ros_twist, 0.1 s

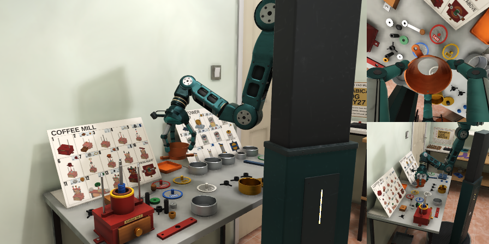R 276 280 189, -1 0 -100, 51 -86 0, 86, tips 0 -51 152, 45 26 153, -45 26 153. Base. Camera -766 576 481, 94 -29 -18, -30 -95 -2

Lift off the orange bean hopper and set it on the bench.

twist: {linear: {x: 0.093, y: -0.193, z: -0.089}, angular: {x: -0.01, y: 0.00, z: -0.49}}
gripper: {position: 0.071}
thumb: {thumb_x: 0.000, thumb_y: -0.013, thumb_z: 0.007}
index: {index_x: 0.016, index_y: 0.018, index_z: -0.001}
middle: {middle_x: -0.025, middle_y: 0.007, middle_z: 0.009}
cmd_vel: {linear: {x: 0.000, y: 0.000}, angular: {z: 0.00}}
